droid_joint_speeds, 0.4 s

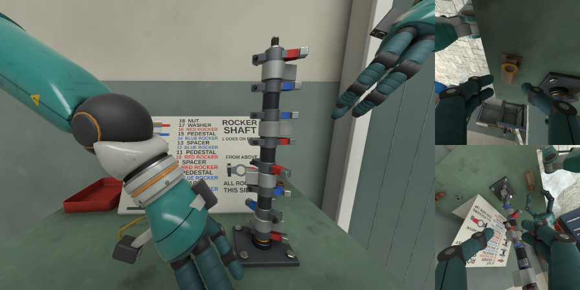R joints -22 117 56 118 134 -55 -117, 424 -205 279, 12 56 -82, -89 42 16, 43, tips 0 -30 145, 12 29 146, -12 30 146. L joints 114 54 -109 129 -109 24 109, 323 -24 63, -12 -58 -81, 99 1 -15, 43, tips 0 31 146, 12 -29 147, -12 -30 146. Torso joints 384. Base. Head 0 11. Camera 188 0 263, 98 0 -19, 0 -100 0

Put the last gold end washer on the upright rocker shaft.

[0.00, 0.00, 0.00, 0.00, 0.00, 0.00, 0.00, 0.66, 0.000, 0.000, 0.000, 0.000, 0.000, 0.000, 0.000, 0.000, 0.000, -0.15, -0.11, 0.03, -0.10, -0.19, 0.02, 0.10, 0.66, 0.000, 0.000, 0.000, 0.000, 0.000, 0.000, 0.000, 0.000, 0.000, 0.000, 0.000, 0.000, 0.000, 0.00, 0.00]
